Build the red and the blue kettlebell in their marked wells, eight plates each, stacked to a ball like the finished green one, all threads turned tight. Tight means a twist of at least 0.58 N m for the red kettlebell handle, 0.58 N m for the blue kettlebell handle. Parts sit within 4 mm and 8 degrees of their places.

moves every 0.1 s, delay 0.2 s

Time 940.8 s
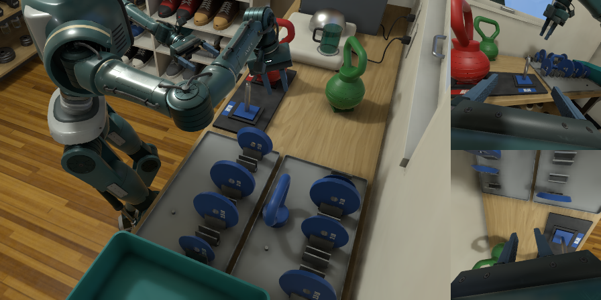C547 R537661458531595499406531512034e480622395 L483683532573510433432501426110e385666615

R512502477505518498500
R512503477505518498500
R512503478506519498500
R512504478506519498500
R512505478505519498500
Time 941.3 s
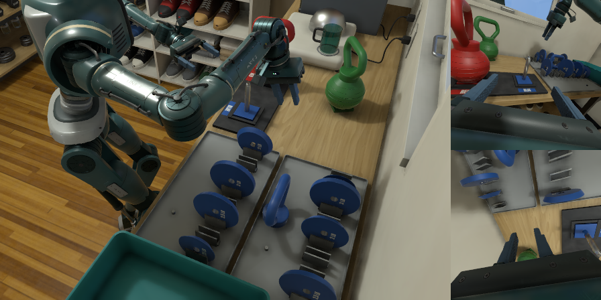C547 R543662445533594498417531546034e477624390 L483684532573510433432501426110e384666615

R513505478505519498500
R513505479506519498500
R512506480506518498500e497501496
R512508480505519498500e498499497
R513508481505519498500
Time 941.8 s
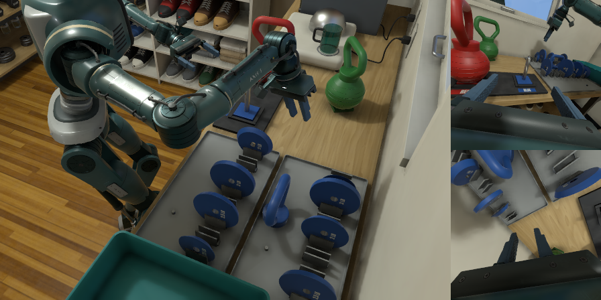C547 R550665434535594496439526575034e474626387 L483684532573510433432501426110e384666615

R513509482505519498500
R513509482505518498500
R512510483505518498500
R512511484505519498500
R512512485505519498500
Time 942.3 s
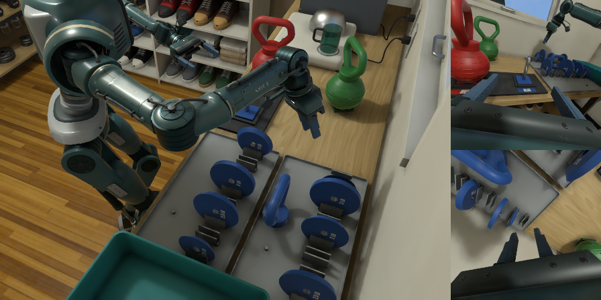C547 R557669424536593492469520593034e474627387 L483684532573510433432501426110e384666615

R512512485505519497500
R512513486505519497500
R511513488505519498500
R511514490506518498500
R510515490505519497500
